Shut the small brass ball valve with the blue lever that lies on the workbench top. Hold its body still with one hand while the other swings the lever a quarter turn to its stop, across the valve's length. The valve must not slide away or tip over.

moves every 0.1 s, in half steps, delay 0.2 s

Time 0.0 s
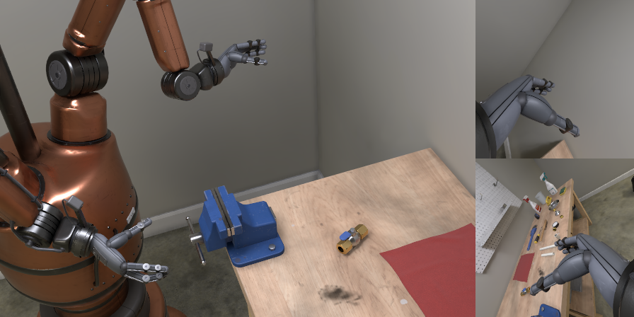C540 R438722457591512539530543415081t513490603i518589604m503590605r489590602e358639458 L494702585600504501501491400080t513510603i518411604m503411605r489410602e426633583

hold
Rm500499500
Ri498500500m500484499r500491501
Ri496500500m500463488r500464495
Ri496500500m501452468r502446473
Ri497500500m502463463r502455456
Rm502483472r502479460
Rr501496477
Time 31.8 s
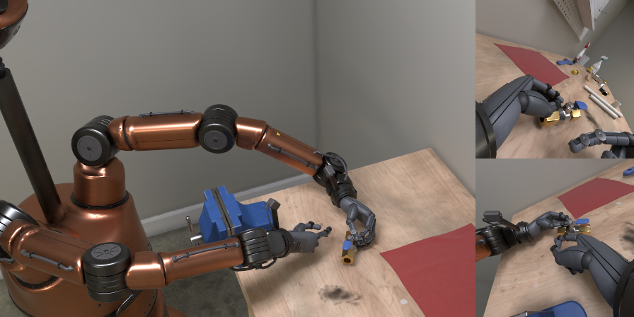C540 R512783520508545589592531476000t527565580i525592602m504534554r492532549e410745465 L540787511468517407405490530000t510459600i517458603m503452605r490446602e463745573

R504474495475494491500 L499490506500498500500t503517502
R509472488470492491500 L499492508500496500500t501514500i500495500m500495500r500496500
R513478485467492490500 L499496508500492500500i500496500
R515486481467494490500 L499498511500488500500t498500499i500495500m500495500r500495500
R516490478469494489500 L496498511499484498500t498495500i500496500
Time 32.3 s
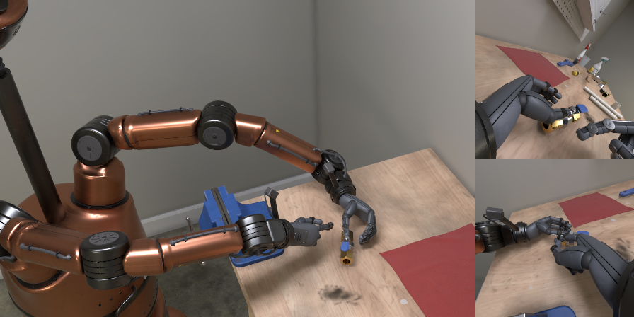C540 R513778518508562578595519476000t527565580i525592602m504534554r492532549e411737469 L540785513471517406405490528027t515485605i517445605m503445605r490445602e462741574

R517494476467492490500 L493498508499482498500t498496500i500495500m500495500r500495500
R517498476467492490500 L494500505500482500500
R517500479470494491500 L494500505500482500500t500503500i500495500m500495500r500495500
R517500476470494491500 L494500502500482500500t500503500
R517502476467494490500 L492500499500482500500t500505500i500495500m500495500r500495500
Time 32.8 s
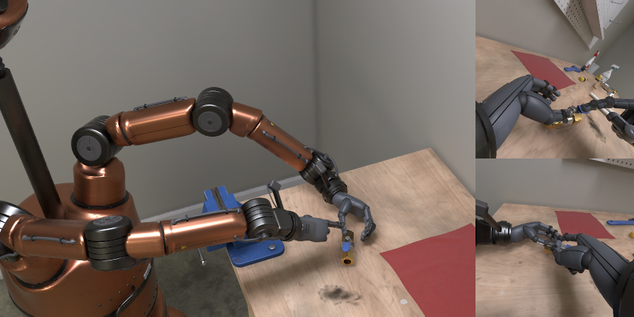C540 R518777510510582556598502479000t527565580i525592602m504534554r492532549e413734475 L539785515486517402401490513031t513483605i517439605m503439605r490439602e460731576

R517504479467494490500 L492500496500482500500
R517502479469492489500 L492502493500482500500t500503500i500497500m500497500r500497500
R516502478469492489500 L492502493500484500500t500502500i500498500r500498500
R517502476467494490500 L494504495500488500500
R517500479467494490500 L495502494500490500500
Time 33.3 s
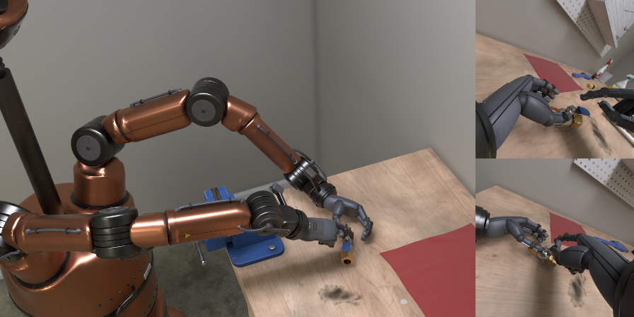C540 R523778503516594530598488487000t527565580i525592602m504534554r492532549e415733481 L537786514503517401401490496042t512488605i518433605m503433605r490433602e458725576

R515500481470494491500 L498502494500490500500
R511500484475494491500 L498502494500492500500
R507500489482496494500
hold
R500498500
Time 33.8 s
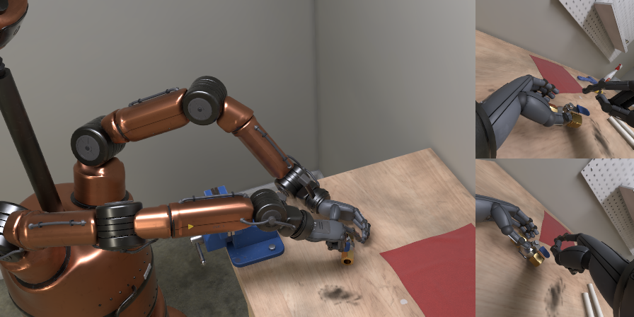C540 R527778497523597505597477498000t527565580i525592602m504534554r492532549e416733484 L537786513511517402401490487043t512489605i518433605m503433605r490432602e457724574

R499498498500500500500
hold
hold
Rt500492509i498500501m500499505r500499501
Rt496471523i496499502m500502525r500496514
Rt492450526i494497502m499522545r499513543
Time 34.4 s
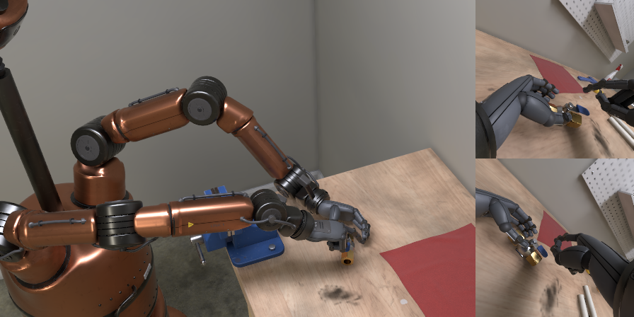C540 R527778497523597503597477499000t527565580i524592602m504534554r492532549e416733485 L537786513511517402401490487043t512489605i518433605m503433605r490432602e457724574

Rt488439517i495496502m499550545r498542551
Rt488448503m499548527r498557537
Rt492467497m500533508r499549513
Rm500518499r500524501
Rr500511499
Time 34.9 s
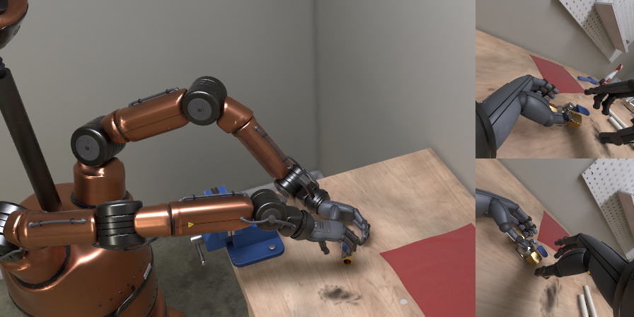C540 R527778497523597503597477499071t516500606i518589604m503577606r490572604e417733485 L537786513511517402401490487043t512489605i518433605m503433605r490432602e457724574

Rt499498499m500506500
Rt499502501i500498501m500499500r500500499
R498504501
R498508501500500503500t500505501i500497501m500497500r500498500 L499500498t500498500i500502500m500502500r500502500
R497512500t500511502i500496501r500497500 L498500497500502500500t500494500i500503500
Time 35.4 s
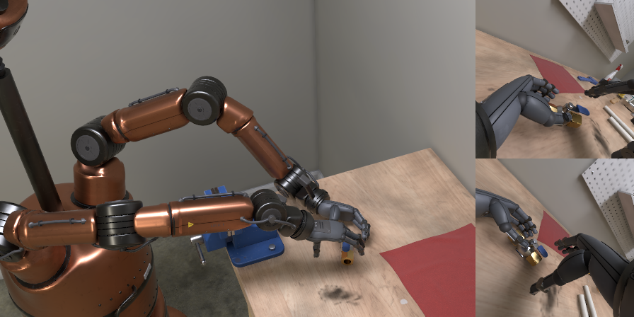C540 R527778497523597503597477499081t513490603i518589604m503589605r490589603e417733485 L537786513511517402401490487043t512489605i518433605m503433605r490432602e457724574

R496514501502500503500t500503500i500498500m500497500r500498500 L499500496500504500500t500497500r500502500
R497514500502500503500t500506501i500497501r500496500 L500500497500504500500t501491499i500505500m501503500r500502500
R497516500501500504500t501519501i499490502m500493500r500496500 L498500497500504500500t500499500i500502500r500502500
R496514501501500504500t500499500i500497500m500499500 L499500498500504500500t500494499i500503500r500506500
R496512501t500512500i500492501m500496500 L500500497500504500500t500502500i501500500m500501500r500502500
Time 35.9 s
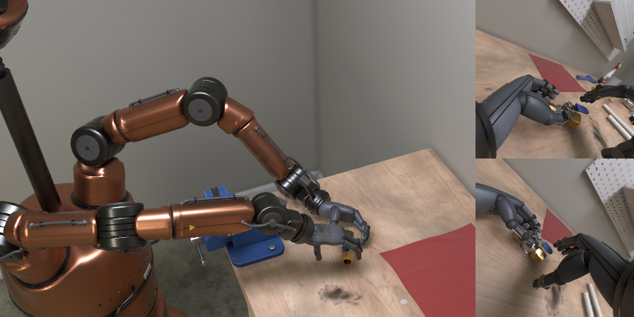C540 R527782497521598504598479499074t513498605i518584606m503585605r490585602e417734484 L537787512509517402401490489036t513484605i518436605m503435605r490434602e457725574

R494506502501500502500t500490498i500505498m500499500 Li501500500
R487502503502500503500t500503500i500500501m500496500r500496500 Li500499500
R482500504502500503500t500490499i500504499m499500500r500499500 L498498501
R482498504502500503500t500494499i500500499m500501500
R486498501i500501498m500501500
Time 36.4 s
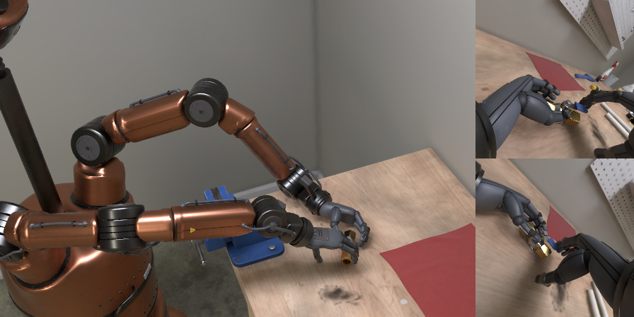C540 R524784497518598505598482498063t513505605i517581606m504579605r490580602e416733483 L537787511507517402401490492034t513484604i518437605m504437605r490437602e457725574

R488498501501500502500e496494488
Ri500501499
Ri500499500
R498500501
hold
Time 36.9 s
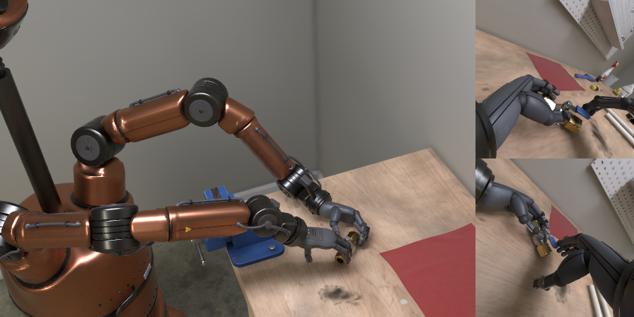C540 R522784498516598506599484498070t513498604i517582605m503580605r490580602e415731481 L536787511507517402401490491034t513484604i518437605m504437605r490437602e457725574

hold
L500498500500504500500t500497500i500502500m500501500r500502500
R498496501 L502498499500510500500t500491498i500505499m500502499r500504500
R497496502 L502500499500510500500t500497500i500502500m500501500r500504500
R495498504 L502502499500508500500t501491498i500504499m500502499r500503500
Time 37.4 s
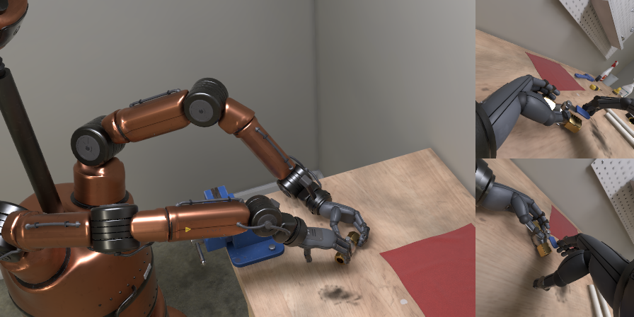C540 R521784498516598506599484498070t513498604i517581605m503580605r490580602e415731481 L536787511504517402401490494033t513483604i518438605m504438605r490438602e458726575

R494500505 Lt501485496i500507498m500504499
R494498505i501499501 Lt501481495i500509498m500505499r500503499
R494498505 L503502500t501481495m500505499
R496500505 Li500504499
Ri501494501 Lr500503499
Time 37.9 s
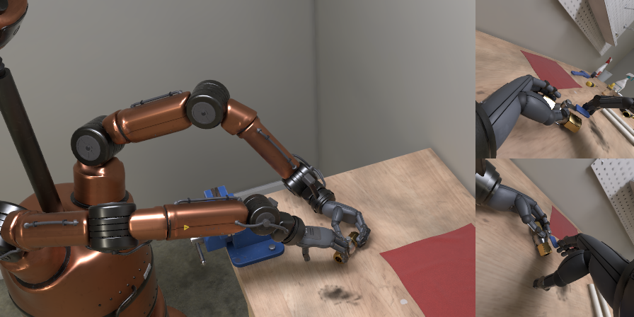C540 R520784499516598506599484498071t513498604i517584605m503580605r490580602e414729480 L536787511499517401400490499022t514480604i518447603m504441604r490438602e458728575

Ri502493501
Ri502492501
R498500504i502492502
Ri502492502 Lt501478493i500503500m500504499
R496500508500500500500i502491502 L503502498t503468486i499509497m500508497r500505499
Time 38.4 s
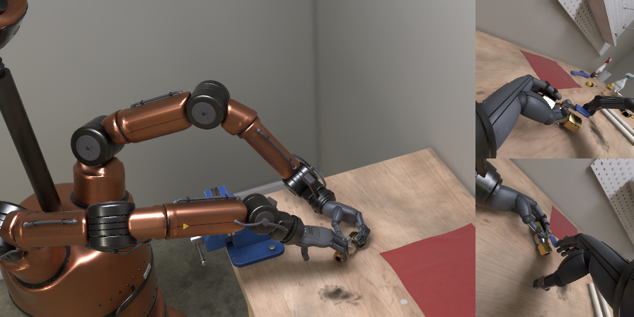C540 R520784499516598506599484497071t513498604i517583605m503580605r490580602e414729480 L536787511499516401400490500021t514479604i518450602m504442604r490438602e459728575

R496502511501502502500 L503500498t503466486r500506499
R495502516501502502500i502490501 L506500498t503465485i500508497m500511497
R496502521500502500500i502489501 L508500501t503466485
R498502527500500500500i503488502 L511500504501500502500i500502499
R501502530503500500500i503487502 L513500507i500501500
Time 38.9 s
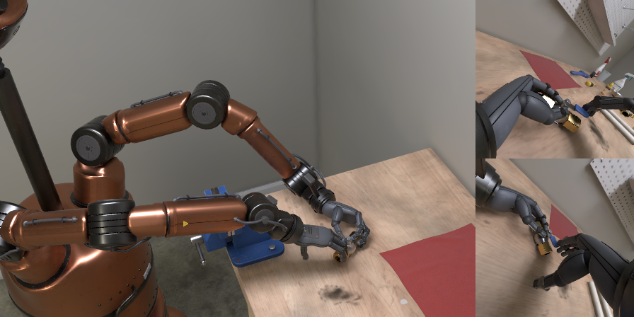C540 R520784500516599506599485494072t513498604i516585604m503580605r490580602e414728482 L537787511498516401400490500015t513478604i517459600m503442605r490437602e459728575

R503502533503500500500i504486502 L513500510501500502500
R503502533500500500500i504484503 L514500512501500502500
R503502533i504484503 L513500510t505465484
R503500530500498500500i504483503 L512500509501498502500
R501502524i505482502 L511500504m500511496
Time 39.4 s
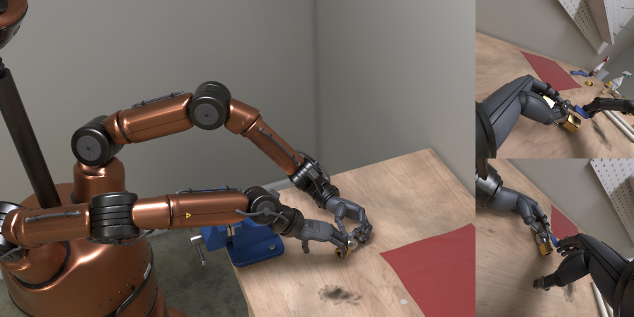C540 R521784504516598506598485490072t513498604i516585604m503580605r490580602e415728486 L539787515494516401401490504015t512478604i517459600m503442605r490436602e460730577

R499502521i505482502 L511500501
Ri505481502 L508500497501496502500
hold
Ri505481502
R495502516 Lt506465484
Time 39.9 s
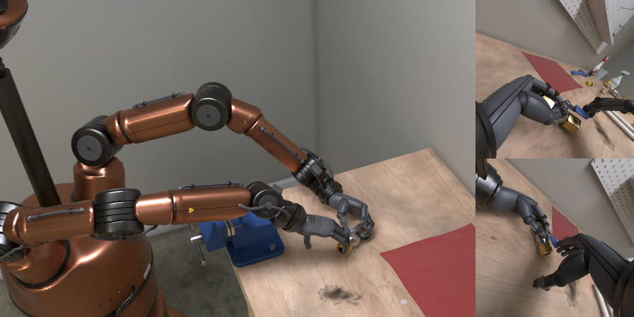C540 R522784506516598506598485489071t513498604i516583605m503580605r490580602e416729488 L540787517492516402401490506015t512478604i517459600m503442605r490436602e460731578

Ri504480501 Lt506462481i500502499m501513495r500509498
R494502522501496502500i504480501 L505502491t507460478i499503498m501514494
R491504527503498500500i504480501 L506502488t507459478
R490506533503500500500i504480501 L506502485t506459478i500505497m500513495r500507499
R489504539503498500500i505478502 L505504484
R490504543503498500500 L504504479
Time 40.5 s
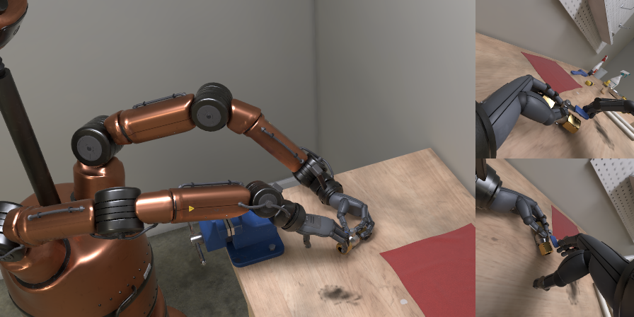C540 R522784507516598507598485485071t513498604i516584604m503580605r490580602e416728489 L540787517492516402401490507015t512479604i517460599m504442605r490436602e460732578

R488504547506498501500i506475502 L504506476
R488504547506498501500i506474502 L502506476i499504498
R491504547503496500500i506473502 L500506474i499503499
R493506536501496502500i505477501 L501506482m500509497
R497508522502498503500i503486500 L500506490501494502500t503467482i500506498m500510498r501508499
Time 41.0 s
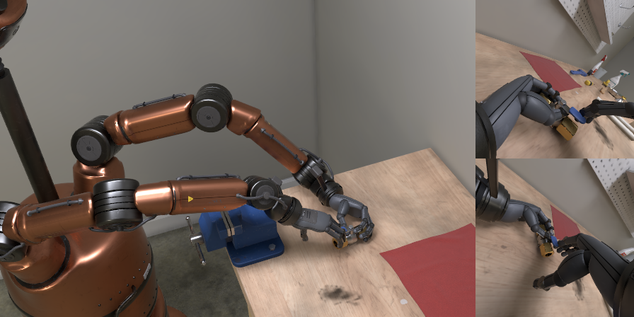C540 R520783514517598510597485480066t513498604i519573606m503580605r490580602e416725493 L540787515492516402401491506001t515469601i517462598m504449602r489434602e460732577

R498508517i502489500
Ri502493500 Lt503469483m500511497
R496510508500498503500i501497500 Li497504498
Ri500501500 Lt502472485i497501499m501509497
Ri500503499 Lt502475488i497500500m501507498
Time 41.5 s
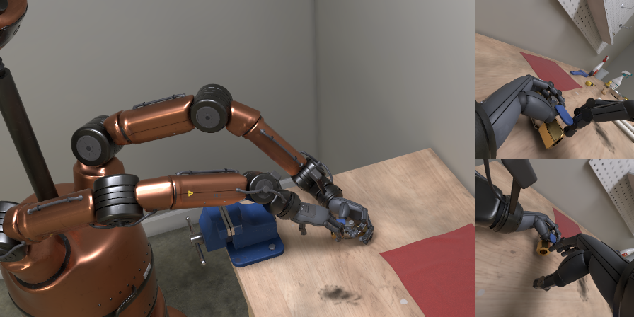C540 R520783516517598511597486479063t513498604i521567607m503580605r490580602e416724494 L540787514494517402400491504000t515468601i520462600m503448603r489437602e460732576

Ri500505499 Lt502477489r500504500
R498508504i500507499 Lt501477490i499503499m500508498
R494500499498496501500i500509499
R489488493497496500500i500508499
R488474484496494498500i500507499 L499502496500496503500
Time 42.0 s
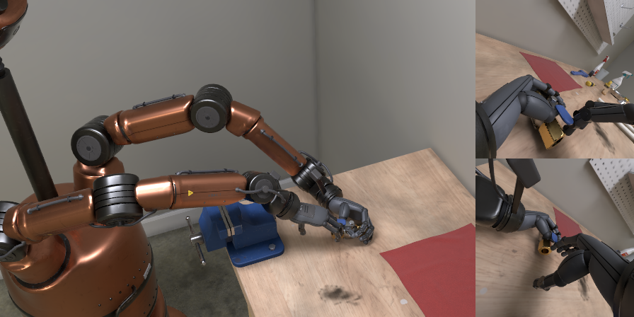C540 R519784516516598511597486480066t513498604i520574606m503580605r490580602e415724493 L540787514495517402400491504002t515468602i517460600m503448603r489437602e460731576

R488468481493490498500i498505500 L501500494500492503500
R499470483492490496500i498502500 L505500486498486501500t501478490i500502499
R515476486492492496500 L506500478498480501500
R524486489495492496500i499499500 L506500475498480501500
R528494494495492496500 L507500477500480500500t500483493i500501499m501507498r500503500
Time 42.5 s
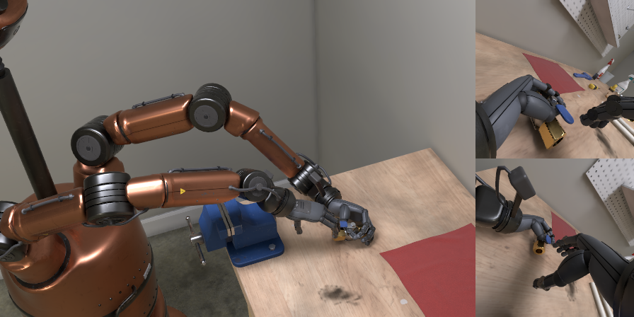C540 R519776512518598506598482488070t513498604i518581605m503580605r490580602e413720490 L541787511504517402401491494002t515468602i517460601m503448603r489437602e459730574

R527498499495492496500 L505502481504484495500t500493498i500501500m500503499r500501500
R527502502495494496500 L502502486509492488500t500501500i500499500m500499500r500499500
R521506504496496498500 L499504493510498487500t499503500i500497500m500497500r500497500
R515506506 L498504497509500488500t499500500i500499500m500499500r500499500
R509506505500500500500 L499504498507502492500t499501500i500498501m500498500r500498500
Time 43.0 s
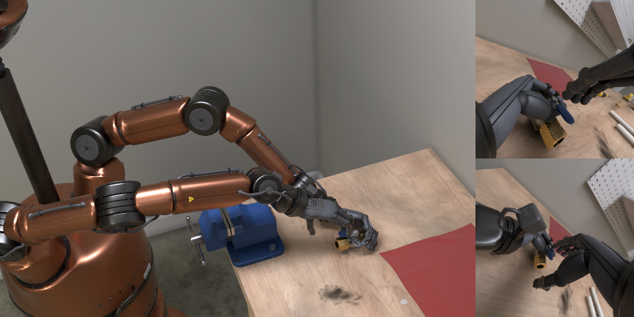C540 R526776511520598503598480495070t513498604i518581605m503580605r490580602e417729493 L542787507516521404401499483005t516471602i517459600m503447603r489436602e458728569

R505506504 L500504500505502496500t498506501i500490503m500494501r500495500
L501504502503500498500t497510501i500486503m500492501
Lt495512502i500486503m500495502r501499500
L498504501t494513502i500490502r501504500
Lt494512502r501507500
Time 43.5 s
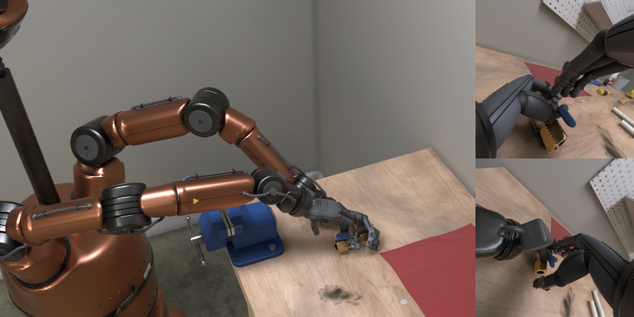C540 R527778512520598503598480495070t513498604i518581605m503580605r490580602e418731495 L543788506517524405401504483021t516477603i517446604m503439604r489431602e458728568

Lt493510501i500497501r500506500
Lt493508500
L498506501t493506499i500499500
Lt492505499m500499500
Lt492504499
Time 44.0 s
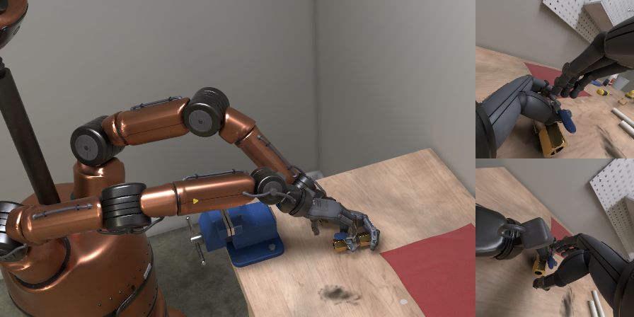C540 R527777512520598503598480495070t513498604i518581605m503580605r490580602e418731494 L543787506517524404401504483033t515485605i518440605m503439605r489438602e458728568

R500502500 Lt492503499
R498504497
R498508494 Lt492502499
R498508494
R498510497 Lt492502500
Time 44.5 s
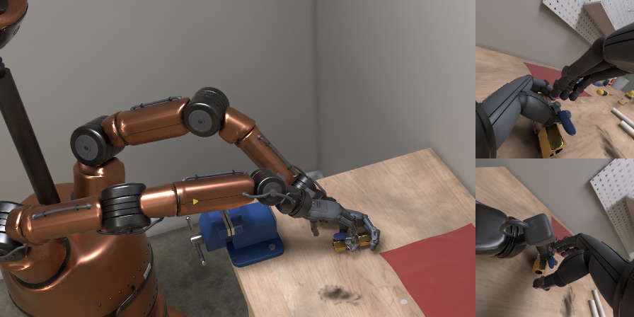C540 R527778511521598503598480495070t513498604i518581605m503580605r490580602e418731494 L543787506517524404401504483033t514485604i518439605m503438605r489438602e458728568

R500508500 Lt492501500
R500506500
R500504500
R500502500 Lt492501499
hold
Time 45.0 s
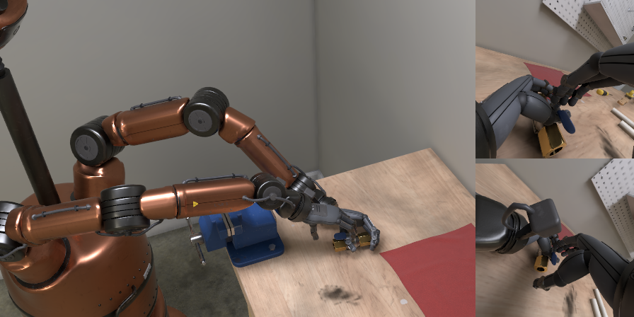C540 R526780511521598503598479495070t513498604i518581605m503581605r490580602e418731493 L542787506517524404401503483032t513484605i518439605m503438605r489438602e458728568

Lt492501499
R500502503 L499506506498500501500t491504499i500497500m500498500r500498500
R499504508 L499502506495500504500
R498506514 L497500510495502506500t492507498i500495500m500496500r500495500
R497508515 L497502515493504508500t493508498
R495508514 L498504517493504508500t494509499i500496500m500496500r500496500
